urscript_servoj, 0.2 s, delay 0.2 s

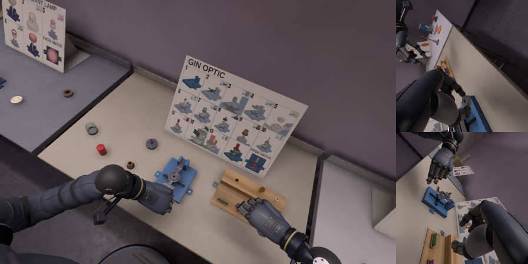R joints 23 69 -37 114 118 -41 -78, 453 -193 1032, 32 37 -87, 6 91 40, 18, tips 15 24 125, 15 71 125, 6 43 74, -10 40 66, -21 39 60. L joints 3 22 -33 135 33 -81 -46, 357 40 964, 40 1 -92, -3 100 0, 10, tips 15 -29 124, 16 -65 125, 7 -44 68, -10 -41 61, -21 -40 55. Torso joints 804. Camera 216 -89 1647, 53 22 -82, 53 -84 12
servoj([0.4020, 1.1972, -0.6519, 1.9921, 2.0574, -0.7198, -1.3658]) # right
rq_move(206) # right
set_thumb([0.015, 0.024, 0.125]) # right
set_index([0.015, 0.071, 0.125]) # right
set_middle([0.006, 0.043, 0.074]) # right
set_ring([-0.010, 0.040, 0.066]) # right
set_little([-0.021, 0.039, 0.060]) # right
servoj([0.0585, 0.3865, -0.5828, 2.3575, 0.5728, -1.4080, -0.8044]) # left
rq_move(229) # left
set_thumb([0.015, -0.029, 0.124]) # left
set_index([0.016, -0.065, 0.125]) # left
set_middle([0.007, -0.044, 0.068]) # left
set_ring([-0.010, -0.041, 0.061]) # left
set_little([-0.021, -0.040, 0.055]) # left
set_torso([0.804])

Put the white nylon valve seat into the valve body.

rq_move(207) # right
set_thumb([0.015, 0.023, 0.125]) # right
set_index([0.015, 0.070, 0.125]) # right
set_middle([0.006, 0.043, 0.075]) # right
servoj([0.1493, 0.2773, -0.5316, 2.3251, 0.4071, -1.5227, -0.6197]) # left
rq_move(255) # left
set_thumb([0.016, -0.033, 0.123]) # left
set_index([0.016, -0.061, 0.124]) # left
set_middle([0.006, -0.044, 0.068]) # left
set_ring([-0.010, -0.040, 0.061]) # left
